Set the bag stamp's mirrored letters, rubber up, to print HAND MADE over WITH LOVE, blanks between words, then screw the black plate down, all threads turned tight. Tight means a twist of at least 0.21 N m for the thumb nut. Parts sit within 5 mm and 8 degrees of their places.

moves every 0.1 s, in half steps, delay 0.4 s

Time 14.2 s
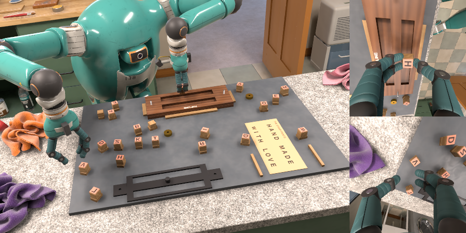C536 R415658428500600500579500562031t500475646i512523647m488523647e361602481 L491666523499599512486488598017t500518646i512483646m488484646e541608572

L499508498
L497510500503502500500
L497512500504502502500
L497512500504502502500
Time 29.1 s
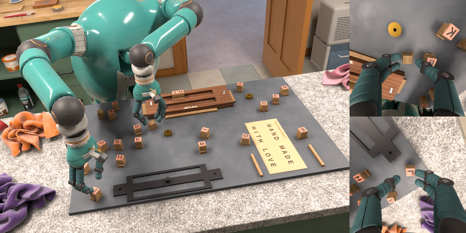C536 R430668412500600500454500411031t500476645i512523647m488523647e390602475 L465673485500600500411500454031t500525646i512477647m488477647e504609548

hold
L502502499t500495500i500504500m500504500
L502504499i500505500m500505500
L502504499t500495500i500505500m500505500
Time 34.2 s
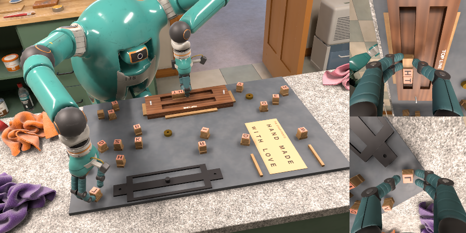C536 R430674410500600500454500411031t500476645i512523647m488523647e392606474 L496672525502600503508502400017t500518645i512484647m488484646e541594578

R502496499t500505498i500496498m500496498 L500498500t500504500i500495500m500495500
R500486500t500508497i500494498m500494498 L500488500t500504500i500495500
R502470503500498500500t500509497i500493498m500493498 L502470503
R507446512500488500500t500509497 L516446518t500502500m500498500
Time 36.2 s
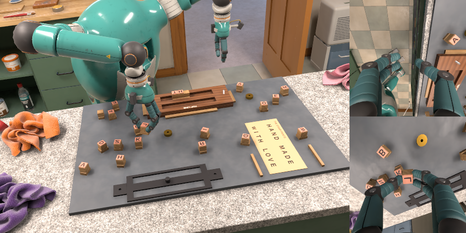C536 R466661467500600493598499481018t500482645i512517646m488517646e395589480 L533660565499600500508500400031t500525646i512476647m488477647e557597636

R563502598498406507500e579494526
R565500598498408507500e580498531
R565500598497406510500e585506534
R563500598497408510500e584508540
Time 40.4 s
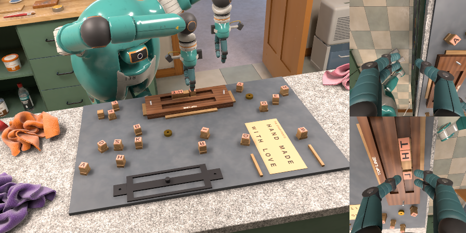C536 R501665525501600500490500599028t500477645i512522646m488522647e434595492 L533660565499600501508501400031t500525646i512476647m488477647e557597635

hold
B500501498
B501506490
B503512480
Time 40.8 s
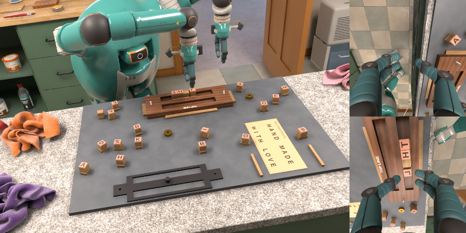C536 R501662525500600500490500599030t500476645i512523646m488523647e434593492 L533660565499600501508501400031t500525646i512476647m488477647e557597635

B506518469
B507523460
B509527451
B510530446
R502500499 B511533441
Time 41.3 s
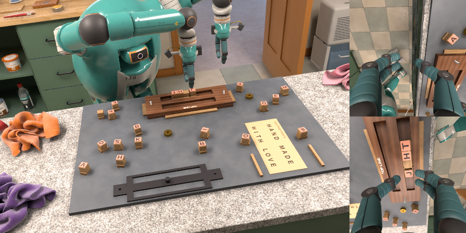C536 R501662524500600500493500600030t500476645i512523646m488523647e433593493 L533660563500600501505501400031t500525646i512476647m488477647e560597632

B511535438
B511535438
B511534440
B510532443
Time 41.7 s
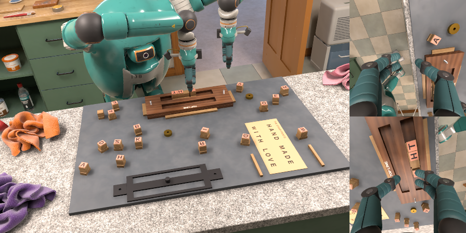C536 R500662517500600500509500600030t500476645i512523646m488523647e427594498 L539660550500600501489501401031t500525646i512476647m488477647e577597611

B509529448
B508525455
B507521463
B505515473
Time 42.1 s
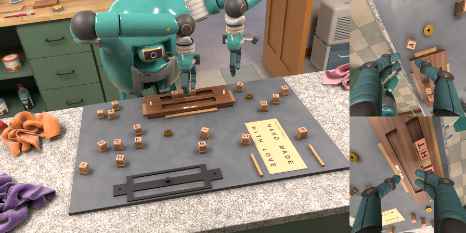C536 R498662509500600500527500596030t500476645i512523646m488523647e423594504 L542660534500600501471501404031t500525646i512476647m488477647e591597588

B502509484
B501503493
hold
hold
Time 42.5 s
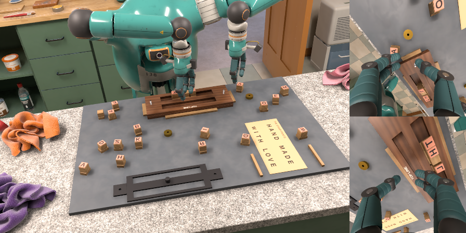C536 R495662504500600500538500592030t500476645i512523646m488523647e421594507 L542660524500600501460501408031t500525646i512476647m488477647e596597575

hold
hold
hold
hold
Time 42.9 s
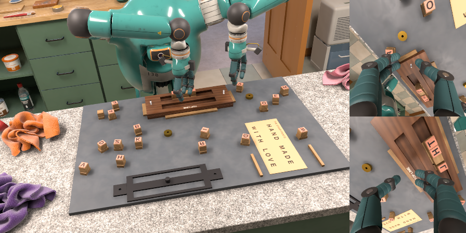C536 R494662503500600500541500591030t500476645i512523646m488523647e420594508 L541660522500600501457501410031t500525646i512476647m488477647e597597570

R488500501500498500500 L494500492500492500500
R473500500500494500500 L486500478500482500500
R440500500500486500500 L469500451500460500500
R408500503500478500500e410496502 L452500426500438500500
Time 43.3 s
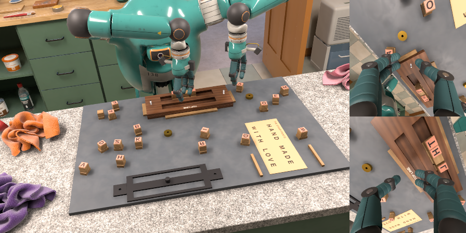C536 R494662503500600500541500591030t500476645i512523646m488523647e420594508 L542660522500600501457501410031t500525646i512476647m488477647e597597570

R388500503500474500500e390496509 L441500410500426500500
R382500505500474500500e386502517 L438498406500420500500
R379500505501472502500e382508525 L439498404497418500500
R381502504501472502500e386510534 L440500405497418500500
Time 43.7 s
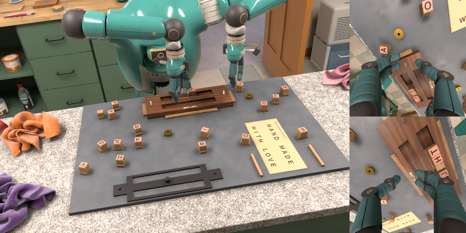C536 R485662503500600500534500594030t500476645i512523646m488523647e407593508 L537660514500600501478501402031t500525646i512476647m488477647e591595560

R381500504501472502500e389510545 L437500402498418501500
R382502505501472502500e395514553 L438504406498420501500
R382502505501472502500e396514565 L447518418500428500500
R385500506500474500500 L458530429497440500500
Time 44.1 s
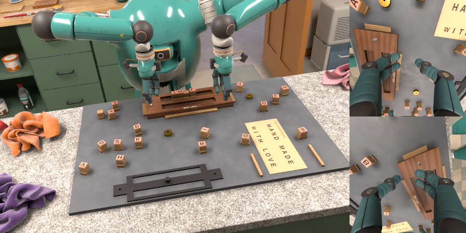C536 R463662504500600500517500599030t500476645i512523646m488523647e388594511 L525660496500600501529501404031t500525646i512476647m488477647e580593546

R396510505501476502500 L474538455497462500500
R412518503501478502500 L487532480497482500500
R444526502501486502500 L498520494498494501500
R474528502498494501500
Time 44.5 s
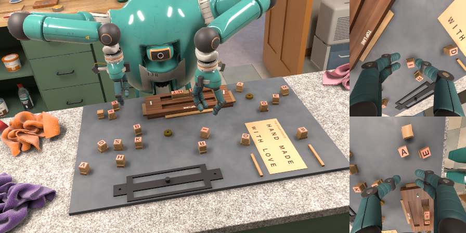C536 R434662505500600500493500600030t500476645i512523646m488523647e359598528 L511663475500600501581501441031t500525646i512476647m488477647e557596529

R493518500
R500506500500500500500
hold
R502500499
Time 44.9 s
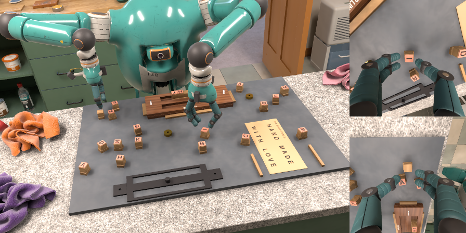C536 R418666506500600500481500598030t500476645i512523646m488523647e350601536 L509668470500600500588500452031t500525646i512476647m488477647e555598527

hold
L502510496500494500500
L502522493500490500500
L502530496500492500500
L502528499
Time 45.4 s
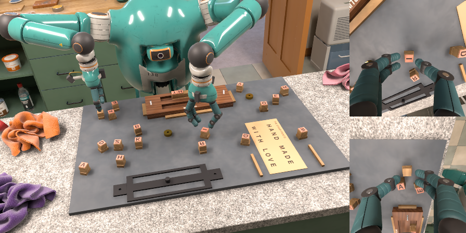C536 R417668506500600500480500598030t500476645i512523646m488523647e349602537 L509668470500600500588500452031t500525646i512476647m488477647e555598528

L500518500
hold
hold
hold
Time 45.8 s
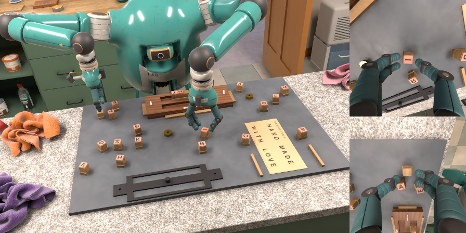C536 R417668506500600500480500598030t500476645i512523646m488523647e349602537 L509673469500600500590500457031t500525646i512476647m488477647e555601527

L502504499t500494500i500506500m500505500
L502508499
Lt500494500m500505500
Lt500495500i500506500m500505500
Lt500499500i500501500m500501500
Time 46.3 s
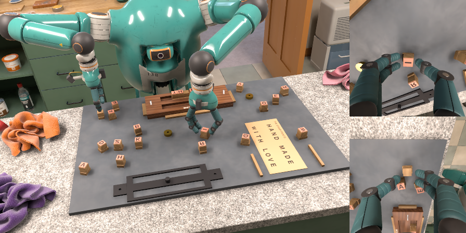C536 R417668506500600500480500598030t500476645i512523646m488523647e349602537 L509674469500600500590500456031t500524646i512476647m488477647e555601526

L500498500t500495498i500504498m500503499
L500486500t500492496i500506497m500505498
L498468501t500490496i500508497m500507498
L493444510499506498500
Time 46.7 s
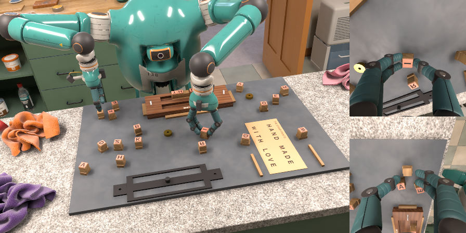C536 R417668506500600500480500598030t500476645i512523646m488523647e349602537 L509675469500600500590500456019t500518646i512482647m488482647e555601526

L485432526499514498500t500491497m500507498e501456519
L464448556497530500500
L449476582496544498500i500508497
L441492598495552496500t500493498i500509498m500501500
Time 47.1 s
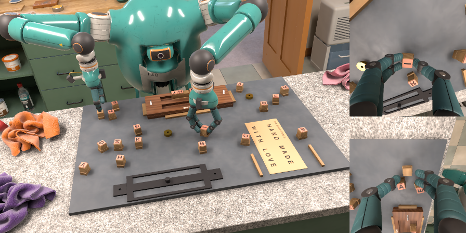C536 R417668506500600500480500598030t500476645i512523646m488523647e349602537 L509672469500600500590500456018t500517645i512483646m488482646e555600527

L437500604495554496500t500494498i500508498m500499500
L434500606495556496500
L434500606495556496500i500509497m500501500e480472507
L434500606494556495500t500495498m500501500
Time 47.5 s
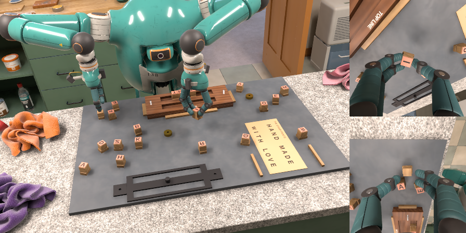C536 R417668506500600500480500598030t500476645i512523646m488523647e349602537 L501662483501600497576497435014t500515645i512483646m488487645e557590532

L439504602495552494500t500494498
L451512581498542494500t500495499i500508498
L464520556498530497500t500495498i500508497
L481528531500516500500
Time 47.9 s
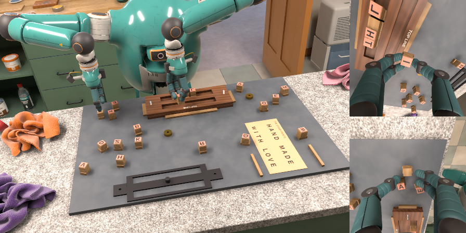C536 R417668506500600500480500598030t500476645i512523646m488523647e349602537 L487661506501600491542491410014t500515645i512482647m488486646e554584534

L494530512
L500518500
hold
L500500500
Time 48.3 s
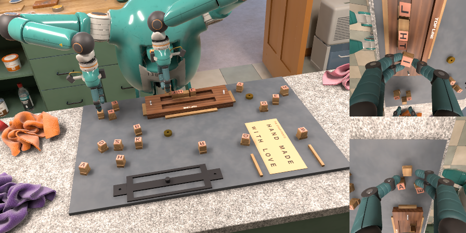C536 R417668506500600500480500598030t500476645i512523646m488523647e349602537 L477665522502599487515487402014t500515645i512483647m488486646e547583532

L500500500
L500500500500498500500
R499504498 L502502499500486500500
R496508498500498500500 L503504498500472500500
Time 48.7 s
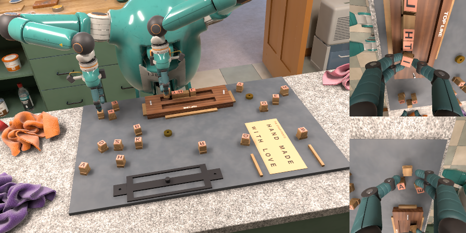C536 R417668506500600500480500598030t500476645i512523646m488523647e349602537 L477668522502599488514488402014t500516645i512483647m488486646e546585531

R496510498 L503506498498466501500
R496510498500498500500 L502506499497468500500e488488504
R499510498 L502506499500480500500
R500508500 L500506500500492500500
R500508500 L500508503
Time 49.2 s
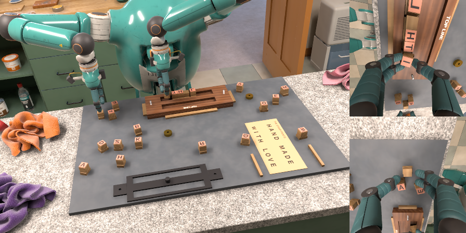C536 R417669505500600500479500598030t500476645i512523646m488523647e349602537 L477668522503599488528488405014t500516645i512483647m488486646e545584531

R500508500 L499508508
R500508500 L499506506507500502500
R500508500 L500506497514500502500
R500508500 L505508494518500501500
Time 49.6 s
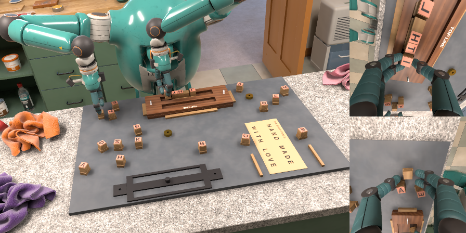C536 R417671505500600500479500598030t500476645i512523646m488523647e349603537 L478670522505599488540487409014t500516645i512483647m488486646e544583531

R500506500 L507508492517500503500m500499500
R501506502 L505506494512500503500
R501508502 L503504498
R500506500
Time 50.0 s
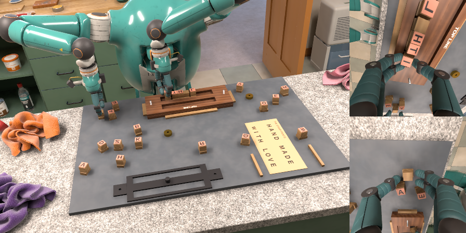C536 R417673505500600500479500598030t500476645i512523646m488523647e349603536 L478671523504600493540492409014t500516645i512483646m488486646e545585530

hold
Lt500494498i500508497m500502499
R500500500 Lt500493497i500509497
Ri500499500m500499500 Lt500492497
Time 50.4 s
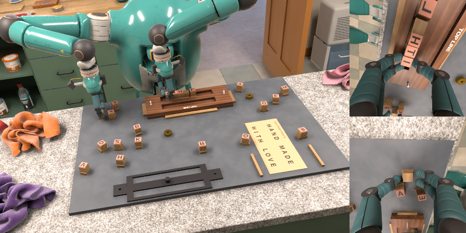C536 R417675505500600500479500598030t500476645i512523646m488523647e349604536 L479672522502600502540501408014t500516645i512483646m488486646e547589529

R500502500t500505500i500495500m500495500 Lt500496499i500504499m500501500
R500504500 Lt500501500i500499500m500499500
R500504500501498502500i500495500m500495500 Lt500502500i500498500m500498500
Rt500505500i500495500m500495500 Lt500503500i500497500m500496500
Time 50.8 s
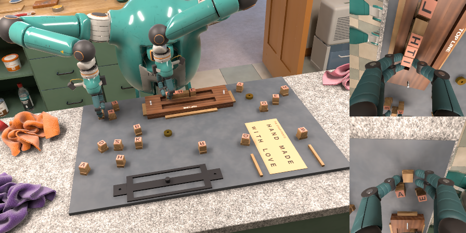C536 R417675505500600500479500598030t500476645i512523646m488523647e349604536 L479672522502600502540501408014t500516645i512483646m488486645e547589529

Rt500501500i500499500m500499500 L502500499t500504500i500496500m500495501
Rt500504499i500497499m500497499 Lt500506500i500495500m500494501
R500492500t500508497i500495498m500495498 L500490500i500497500m500494501
R500478500t500509496i500493497m500493497 L500476500
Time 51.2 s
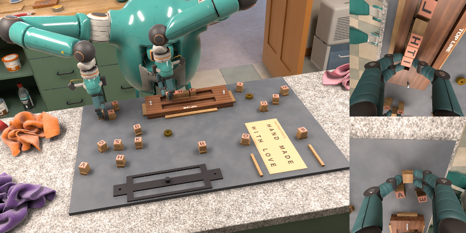C536 R417675505500600500478500598021t500480645i512518647m488518647e349604536 L479672522502600502540501408017t500517645i512481646m488485645e547589529

R508454501t500510497i500492498m500492498e507478502 L515464496499494498500t500502500
R524432502497502500500t500509497 L536464491499486498500
R556440506m500493498 L569474482500474500500
R593468508496502501500 L601490475498460501500m500499500
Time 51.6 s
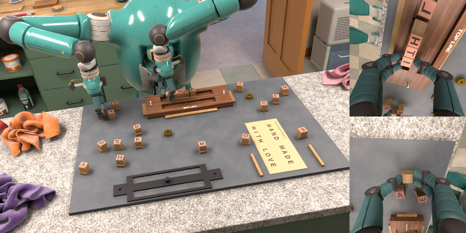C536 R417675505500600500478499598019t500482645i512518646m488517646e349604536 L479672522502600502540501408027t500523645i512477646m488480646e547589529

R618488508494502499500 L621498468498452501500e596502553
R632496510494504499500 L628500468498450501500e595506561
R633500511494504499500e619478429 L628498468498450501500e586512563
R630502511493502498500e623478444 L626500469499450498500
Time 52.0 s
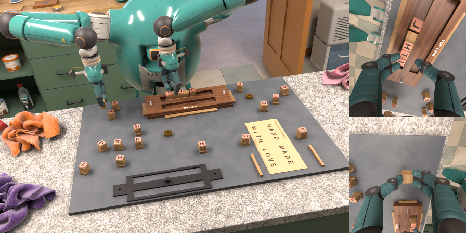C536 R425662506500600499479501598018t500482645i512517647m488517647e357598529 L489665519503600501552500415030t500524645i512477646m488477646e560586536

R630500511495502496500e627482456 L625498467499452498500
R631500512496504498500e633492464 L625500467497450500500
R631500512493504498500e631492478 L628500468498450501500
R630502511493502498500e630494491 L626500469500450500500
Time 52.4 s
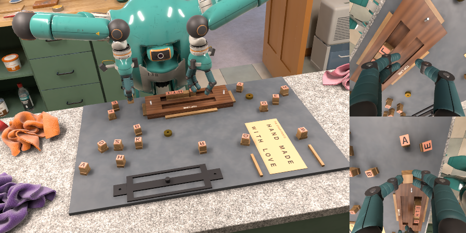C536 R453662508500600494481505598018t500482645i512517647m488517647e382593514 L516665512501600501580500440031t500525645i512477646m488477646e580588550

R612506510496502498500 L616500472499454498500
R583518508496502498500 L603502474497460500500
R550528503 L573510481500472500500
R520532500 L537520490500486500500
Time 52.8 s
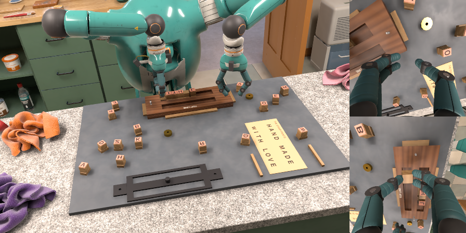C536 R482662511500600490484510598018t500482645i512517647m488517647e411591509 L544665505500600501597500474031t500525645i512477646m488477646e591593562

R503524500 L512518496499494498500
R498510501 L502508499
hold
R500500500
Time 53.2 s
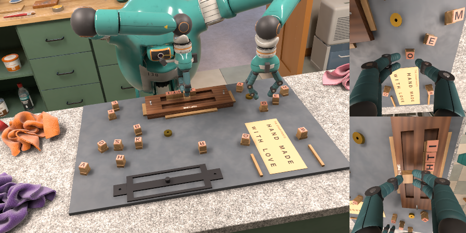C536 R498666512501599488485512598018t500482645i512517647m488517647e424595508 L563666500500600501600500500031t500525645i512477646m488477646e595596566

hold
R500502500497500500500 L497502500
R499504498493500500500 L496504501
R499506498493500500500 L497506502
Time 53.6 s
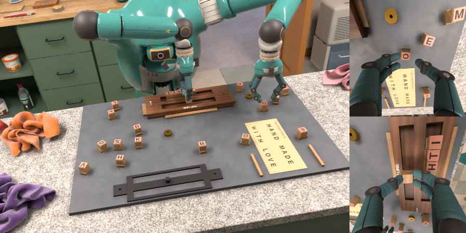C536 R498668512501599488485512598018t500482645i512517647m488517647e424595508 L564668500500600500600500501031t500525645i512477646m488477646e595596566

R500508500 L497508502
R500508503 L495508504
R499506506 L494506502
R499506506503500500500 L496508501
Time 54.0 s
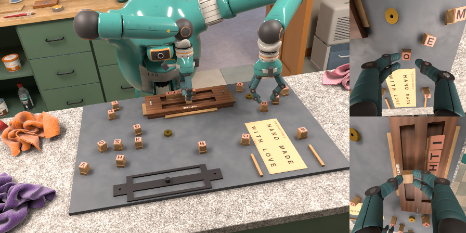C536 R498669512501599484485516598018t500482645i512517647m488517647e425595508 L563669500500600500600500501031t500525645i512477646m488477646e595596566

R501506502510500503500e502504499 L498510501
R500506497515500504500 L500512500
R501508494517500503500 L502512499
R501506492517500503500 L500510500
